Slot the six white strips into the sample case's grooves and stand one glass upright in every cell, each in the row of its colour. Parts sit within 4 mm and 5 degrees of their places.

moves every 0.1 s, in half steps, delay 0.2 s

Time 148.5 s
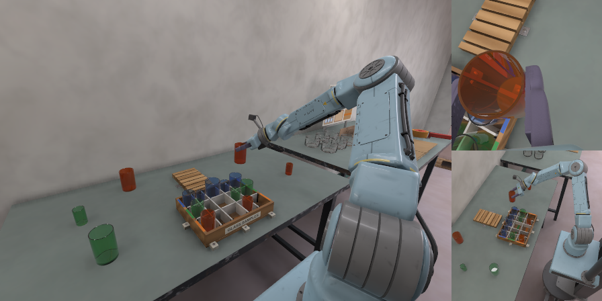C520 R520575453421552533539499592051e598504381

R534506394497480499500e549484447
R535508395500482500500e546486446
R535512395500482500500
R529516417498486501500
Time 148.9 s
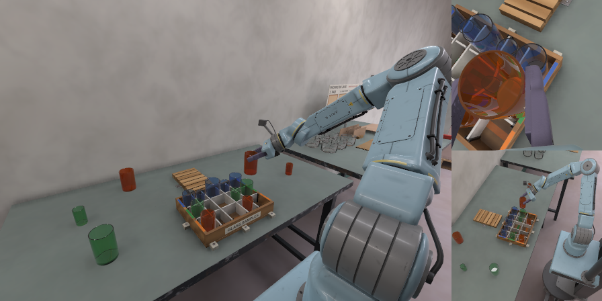C520 R527575429418553521524500597051e610500370

R517518443498490501500
R508514473
R504506491
hold
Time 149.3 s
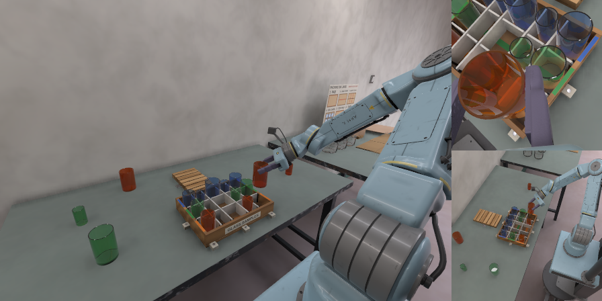C520 R532578413416552513515500599051e617498361

hold
R497516499
R495532498
R497548499498500501500
